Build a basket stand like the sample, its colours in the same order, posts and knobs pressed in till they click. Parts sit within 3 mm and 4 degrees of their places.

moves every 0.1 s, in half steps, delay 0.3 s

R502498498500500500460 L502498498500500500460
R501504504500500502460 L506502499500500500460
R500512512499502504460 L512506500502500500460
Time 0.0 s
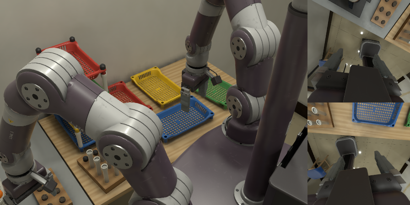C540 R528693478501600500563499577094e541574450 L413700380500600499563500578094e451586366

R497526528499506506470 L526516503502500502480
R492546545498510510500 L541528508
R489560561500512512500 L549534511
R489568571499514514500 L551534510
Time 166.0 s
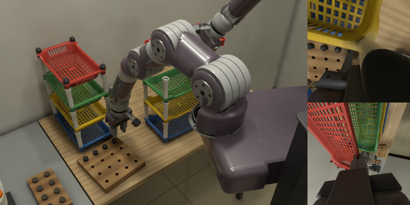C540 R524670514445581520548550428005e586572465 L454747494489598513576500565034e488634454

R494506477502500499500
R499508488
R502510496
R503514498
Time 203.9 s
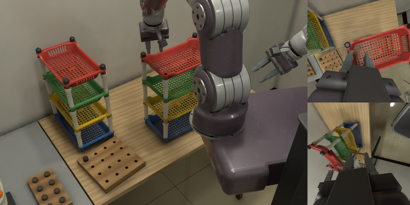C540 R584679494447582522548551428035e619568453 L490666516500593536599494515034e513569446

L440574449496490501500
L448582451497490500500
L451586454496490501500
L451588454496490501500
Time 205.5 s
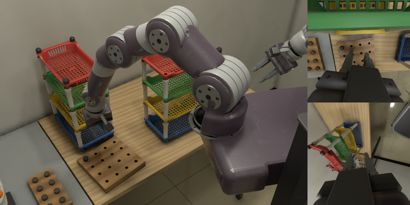C540 R584679494447582522548551428035e619568453 L439730476494598521591496541034e476614441

L463546472497494502500
L477530482
hold
L499502496
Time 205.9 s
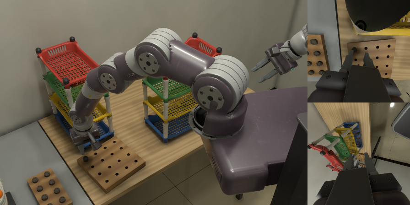C540 R584679494447582522548551428035e619568453 L427745467493599516589499546034e470632437

L502498499
hold
hold
hold
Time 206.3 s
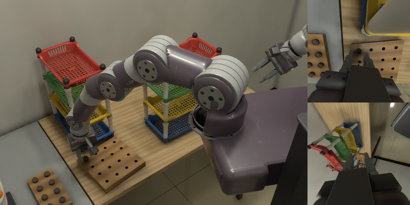C540 R584679494447582522548551428035e619568453 L425748466492598516589500546034e469637435

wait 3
L503498500
L504498502
L504496499
L503496498
hold
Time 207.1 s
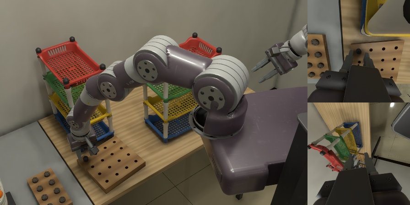C540 R584679494447582522548551428035e619568453 L425748466492598516589500546034e469638435

L502500499
L500510500
L500522500
L501526502
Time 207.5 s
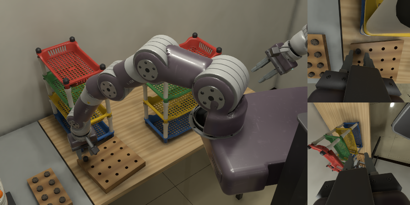C540 R584679494447582522548551428035e619568453 L425748466492598516589500546034e469637436

L500524503
L500514503
hold
hold
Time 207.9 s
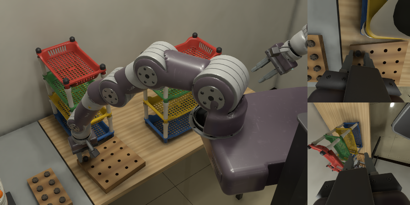C540 R584679494447582522548551428035e619568453 L425754467492599515589500546034e470645435

L503496498498500501466
hold
L502498499
hold
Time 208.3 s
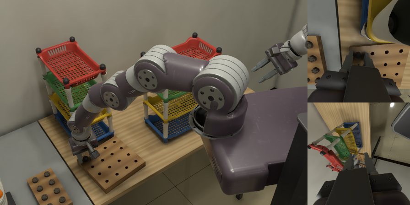C540 R584679494447582522548551428035e619568453 L425754467492599515589500546033e470646435

L502496499
L502486499
L502472499
L507458500
L516448501
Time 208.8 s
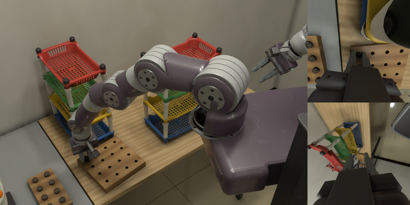C540 R584679494447582522548551428035e619568453 L425754467492599515589500546019e470645436

L533436509
L548426515
L560418519
L565416520
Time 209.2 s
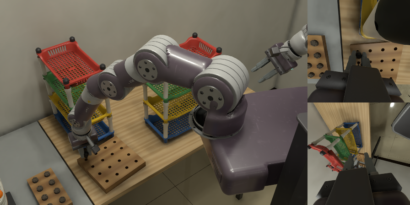C540 R584679494447582522548551428035e619568453 L426747467491599515589501546019e469635437

L568416520
L569416522
L568416523
L569418522
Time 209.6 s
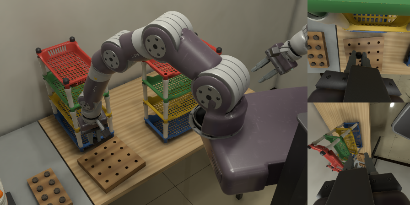C540 R584679494447582522548551428035e619568453 L439728472491598515589501546019e476610442

L571418524
L572420523e556426502
L573420524e559434497
Re498500501 L573420524e557434497
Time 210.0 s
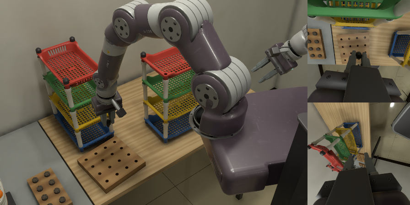C540 R584679494447582522548551428035e619568453 L451713476491598515589501546019e483596444

L573420524
L573424524500500497500
L574424526
L575424523
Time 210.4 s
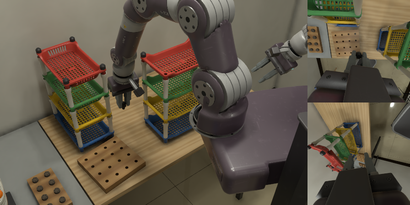C540 R584679494447582522548550428035e619568453 L466696482491598515589501546019e496580444

L575422523
L576426525
L577440526
L576460527
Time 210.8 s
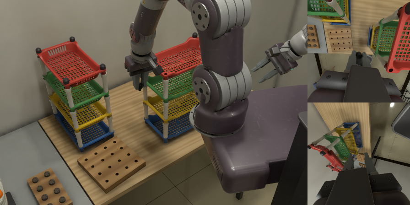C540 R584679494447582522548551428035e619568453 L481680487491598515589501546019e508568441

L558480523
L538494515
L517498507
L506498501
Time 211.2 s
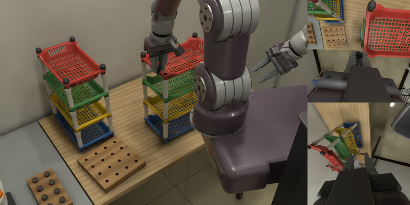C540 R584679494447582522548551428035e619568453 L497667493491598515589501547019e518560438

hold
hold
hold
hold
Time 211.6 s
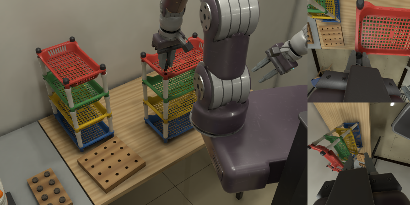C540 R584679494447582522548551428035e619568453 L501667495492599515589501546019e520560439

hold
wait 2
L499498496
hold
hold
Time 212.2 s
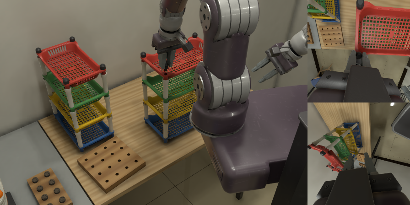C540 R584679494447582522548551428035e619568453 L501667495492599515589501546019e520560439

hold
hold
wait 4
L501504494
L501510492
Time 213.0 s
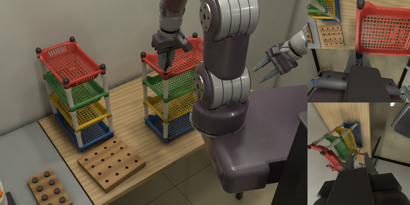C540 R584679494447582522548551428035e619568453 L501667495492599515589501546019e520560439

L501516492
L501520494
L500520497
L500520497
L501518494
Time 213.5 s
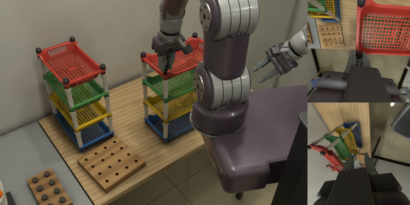C540 R584679494447582522548551428035e619568453 L501669494492599515589501546019e520561440

L503518493
L503526490
L502532489
hold
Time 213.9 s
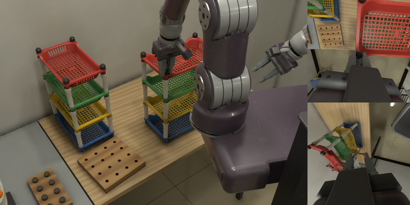C540 R584679494447582522548551428035e619568453 L501672494491598515589500546019e519563441

hold
hold
hold
L501512494
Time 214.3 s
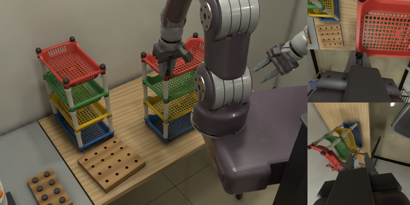C540 R585679493447582522548551428035e619568453 L502674493491598517589500546019e519564442

L502502496496500498515
L500500497
L500496500
hold
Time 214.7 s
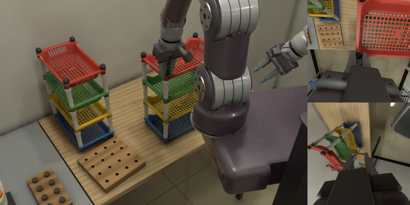C540 R584679493447582522548551428035e619568453 L502674493491598516589500546019e519563441

L502494496
L502484496
L503472493
L510450483
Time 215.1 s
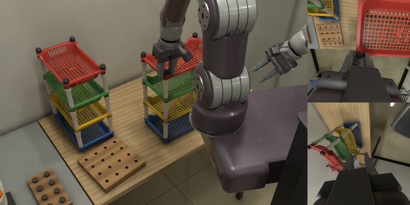C540 R584679494447582522548551428035e619568453 L502674493492599515589500546034e519563441

L519432472
L528430456
L530440445500500500526
L524458454
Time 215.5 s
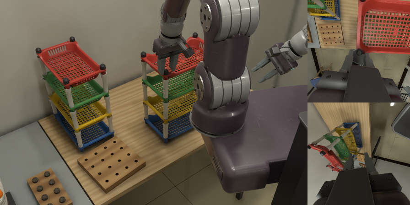C540 R584679494447582522548551428035e619568453 L503666491492599515589500546034e522557434

L514476471
L505490487
L501498494
hold
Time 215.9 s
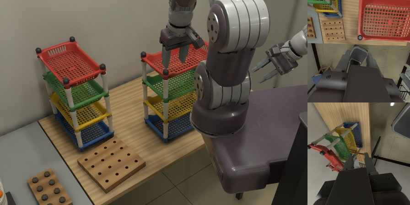C540 R584679493447582522548551428035e619568453 L508655482491598516589500546060e525551424

L500498497
hold
hold
hold
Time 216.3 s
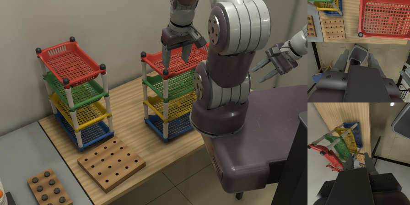C540 R584679494447582522548551428035e619568453 L509654481492598515589500546060e526550422

hold
hold
hold
hold
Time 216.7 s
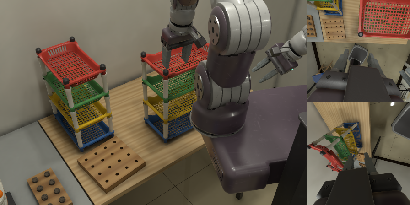C540 R584679494447582522548551428035e619568453 L509654481492598515589500546060e526550422

hold
hold
hold
hold
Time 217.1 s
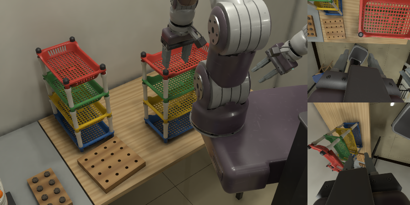C540 R584679494447582522548551428035e619568453 L509654481492598515589500546060e526550422

hold
hold
hold
hold
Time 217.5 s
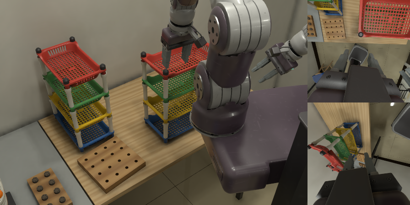C540 R584679494447582522548551428035e619568453 L509654481492598515589500546060e526550422

done
